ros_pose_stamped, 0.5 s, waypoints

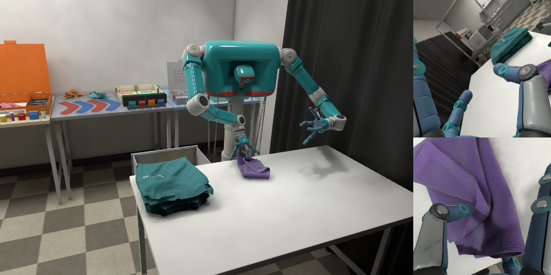R 270 3 842, 47 14 -87, -84 -23 -49, 34, tips 0 -25 123, 93 0 112, 0 23 123, -96 0 109. L 416 264 1081, 22 -98 0, -98 -22 -1, 45, tips 0 29 123, 96 0 108, 0 -29 123, -95 0 110. Base. Camera 1773 -472 1615, -91 15 -39, 15 99 3
right_pose: {position: {x: 0.2701, y: 0.0034, z: 0.8424}, orientation: {x: -0.770, y: 0.586, z: -0.147, w: 0.205}}
right_gripper: {position: 0.0343}
right_thumb: {thumb_x: 0.0000, thumb_y: -0.0245, thumb_z: 0.1227}
right_index: {index_x: 0.0928, index_y: 0.0000, index_z: 0.1116}
right_middle: {middle_x: 0.0000, middle_y: 0.0231, middle_z: 0.1231}
right_ring: {ring_x: -0.0962, ring_y: 0.0000, ring_z: 0.1086}
left_pose: {position: {x: 0.4163, y: 0.2636, z: 1.0810}, orientation: {x: 0.551, y: -0.445, z: 0.552, w: 0.441}}
left_gripper: {position: 0.0451}
left_thumb: {thumb_x: 0.0000, thumb_y: 0.0293, thumb_z: 0.1230}
left_index: {index_x: 0.0963, index_y: 0.0000, index_z: 0.1084}
left_middle: {middle_x: 0.0000, middle_y: -0.0292, middle_z: 0.1230}
left_ring: {ring_x: -0.0945, ring_y: 0.0000, ring_z: 0.1101}
base: {forward: 0.0000, left: 0.0000, turn_left: 0.000}

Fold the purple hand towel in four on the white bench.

right_pose: {position: {x: 0.2325, y: -0.0069, z: 0.8439}, orientation: {x: -0.773, y: 0.603, z: -0.112, w: 0.163}}
right_gripper: {position: 0.0406}
right_thumb: {thumb_x: 0.0000, thumb_y: -0.0280, thumb_z: 0.1227}
right_index: {index_x: 0.0959, index_y: 0.0000, index_z: 0.1083}
right_middle: {middle_x: 0.0000, middle_y: 0.0268, middle_z: 0.1230}
right_ring: {ring_x: -0.0969, ring_y: 0.0000, ring_z: 0.1078}
left_pose: {position: {x: 0.4164, y: 0.2637, z: 1.0810}, orientation: {x: 0.551, y: -0.445, z: 0.552, w: 0.441}}
left_gripper: {position: 0.0452}
left_thumb: {thumb_x: 0.0000, thumb_y: 0.0284, thumb_z: 0.1227}
left_index: {index_x: 0.0967, index_y: 0.0000, index_z: 0.1080}
left_middle: {middle_x: 0.0000, middle_y: -0.0295, middle_z: 0.1230}
left_ring: {ring_x: -0.0973, ring_y: 0.0000, ring_z: 0.1073}
base: {forward: -0.0001, left: 0.0000, turn_left: 0.000}
